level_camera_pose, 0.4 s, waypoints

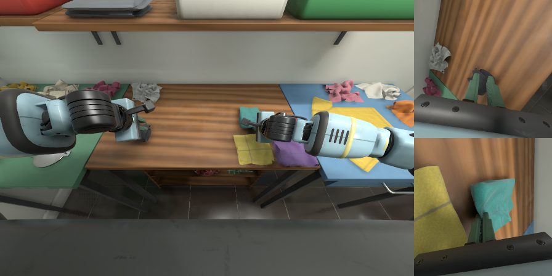R 215 468 398, 0 74 67, 1 -67 74, 2. L -224 365 317, 0 82 57, 16 56 -81, 16. Base. Head 0 54. Camera 1270, 0 81 58, 100 0 0
R554617349500574567501433574002 L444591329500582557516556419016 B500500500 E500500

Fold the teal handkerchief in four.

R554609351500574567501433574000 B501500500
